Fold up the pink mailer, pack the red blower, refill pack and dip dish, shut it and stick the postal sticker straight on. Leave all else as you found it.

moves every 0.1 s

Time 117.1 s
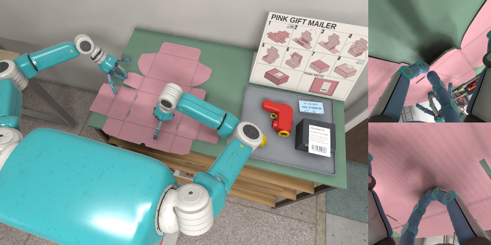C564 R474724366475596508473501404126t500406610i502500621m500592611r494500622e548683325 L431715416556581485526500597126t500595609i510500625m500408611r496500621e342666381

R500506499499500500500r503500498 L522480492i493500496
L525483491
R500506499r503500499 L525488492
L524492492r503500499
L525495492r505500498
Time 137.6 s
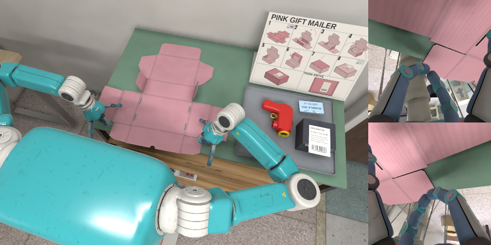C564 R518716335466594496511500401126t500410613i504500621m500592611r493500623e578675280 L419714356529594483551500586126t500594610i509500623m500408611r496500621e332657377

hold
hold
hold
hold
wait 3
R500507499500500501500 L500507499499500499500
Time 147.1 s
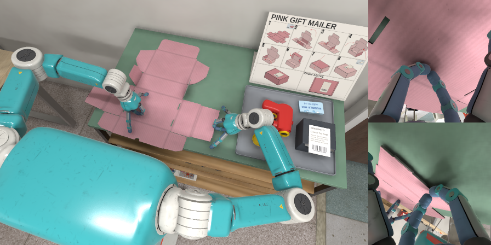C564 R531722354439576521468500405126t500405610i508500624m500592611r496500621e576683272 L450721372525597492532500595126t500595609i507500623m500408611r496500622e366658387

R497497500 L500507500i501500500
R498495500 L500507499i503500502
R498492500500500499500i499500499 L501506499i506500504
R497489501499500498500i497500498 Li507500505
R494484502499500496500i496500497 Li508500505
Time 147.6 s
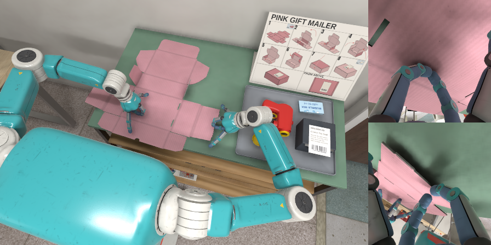C564 R530718354441578520467500405126t500405610i511500624m500592611r496500621e577682273 L450722372525597492532499595126t500595609i505500620m500408611r495500622e366658387

R491481503498500494500i494500496 Li509500505
R488479504498500494500i492500496 Li510500506
R484480505497499492500i490500495 Li511500506
R478481506494499483500i489500496
R478483506492499478500i490500497 Li512500506r502500499
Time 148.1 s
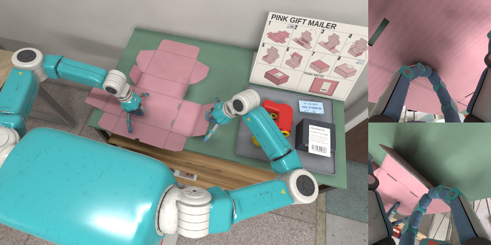C564 R524709356456589515468501405126t500405610i506500621m500592611r495500621e577674284 L450722372525597492532499595126t500595609i505500621m500408611r494500622e366658387

R497484500498498497500i492500499 Li513500506
R516484490505497518500i498500501r502500499
R505491476506492520500i503500501e507509459 Lr504500497
R478499468504487511500i504500501e501511477 Lr503500498
R462504465501485504500 Li511500506r502500499
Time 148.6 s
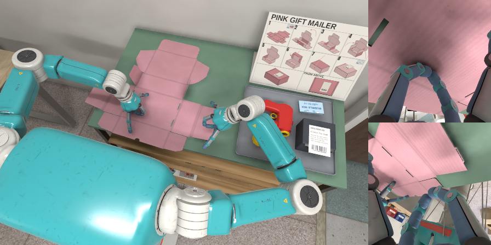C564 R520703348443582512480500402126t500405610i506500623m500592611r494500622e579674277 L450722372525597492532499595126t500595609i506500620m500408611r495500621e366659387

R460507464500485501500i502500500 Li510500506
R460515466500486501500 L500505499
R465524473500488500500 Li509500505r502500499
R477533486500493500500 Li509500505
R489536497 Li508500505
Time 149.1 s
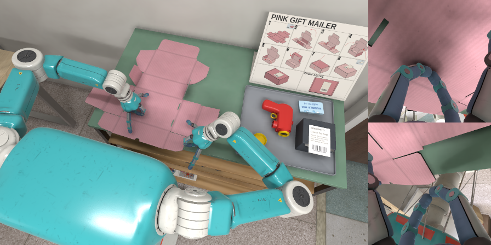C564 R501716332441581499502501400126t500405610i508500623m500592611r496500621e576682276 L450722372525597492532499595126t500595609i505500620m500408611r495500622e366659387

R496524501 Lr503500499
R499507501 Li507500505r505500498
Lr506500497
Lr507500496
Lr506500497
Li507500505r503500499
Lr502500499
R501499501 Lr501500499
Li508500505
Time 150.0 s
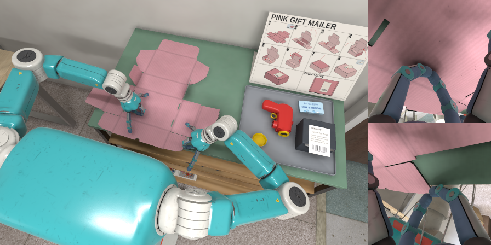C564 R500721332441581499502501400126t500405610i508500623m500592611r496500621e575686276 L450722372525597492532499595126t500595609i505500620m500408611r495500622e366659387

Li509500505
Li510500506
Li511500506
R500500501500500498500 Li512500506
R500502503500500493500 Li513500506
R501503505500500489500 Li514500507
R501503506500500488500 Li514500507
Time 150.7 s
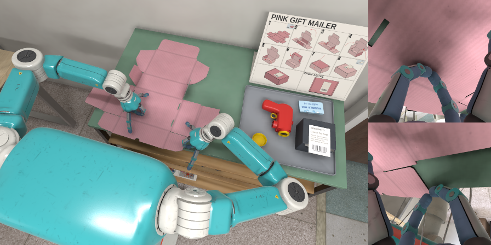C564 R501721333447585499502500400126t500405610i508500623m500592611r496500621e574685280 L450722372525597492532499595126t500595609i505500620m500408611r494500622e366659387

R499503505500500490500
R497504503500500493500
R495504502500500496500
R491502503
R492500502500500503500i503500502
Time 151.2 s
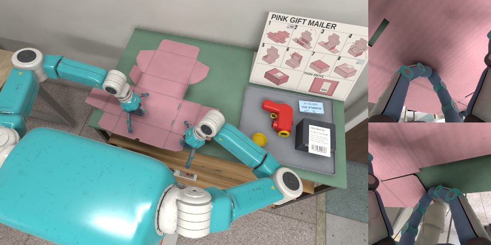C564 R499724336459591499502500400126t500405610i506500622m500592611r495500621e572686287 L450722372525597492532499595126t500595609i505500620m500408611r494500622e366659387

R497497501500500510500i505500503
R500496500500500514500i506500503 Li514500507
R501497500500500513500
R502498500500500510500
R502498501500500509500i499500500
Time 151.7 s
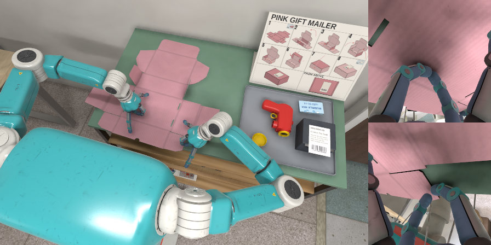C564 R498722336443582499502500400126t500405610i511500625m500592611r496500621e573688281 L450722372525597492532499595126t500595609i505500620m500408611r494500622e366659387

R502495501500500509500i497500498
R501492500500500508500i494500497
R499488500500500506500i491500495
R496485501500500504500i491500495
R493482502i498500499
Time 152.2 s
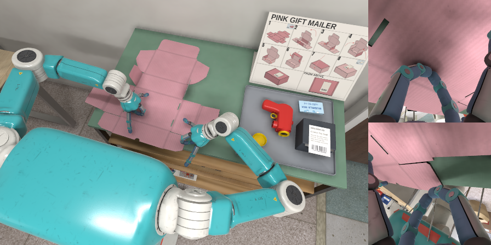C564 R498717336433574499502500400126t500405610i506500622m500592611r495500621e573688278 L450722372525597492532499595126t500595609i505500620m500408611r494500622e366659387

R489480503500500498500i501500501
R485480505500500495500i502500501
R480481507500500494500
R478484507500500494500
R478488507500500495500
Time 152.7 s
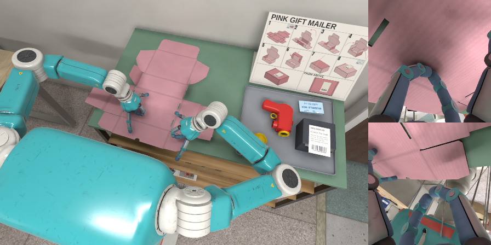C564 R490708339438578499502501400126t500405610i508500623m500592611r495500621e571685292 L450722372525597492532499595126t500595609i505500620m500408611r494500622e366659387

R477492507500500496500
R475494508
R474499509
R473507510
R475514509
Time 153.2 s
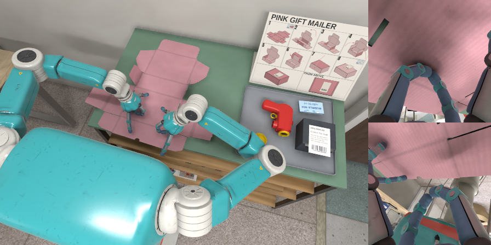C564 R476706343442581499502500400126t500405610i508500623m500592611r496500621e562687307 L450722372525597492532499595126t500595609i505500620m500408611r494500622e366659387

R479519507
R485523505
R490527504
R496508503
R503473504500501500500
